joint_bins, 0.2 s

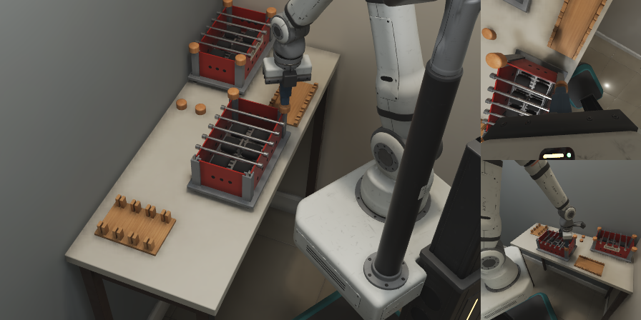R joints -2 17 132 1 31 28, 436 12 148, 0 0 -100, -46 -89 -1, 0. Torso joints 545. Base. Camera -520 819 1271, 56 -39 -73, -57 -82 0

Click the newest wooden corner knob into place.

128 133 129 128 123 128 0 128 128 128 128
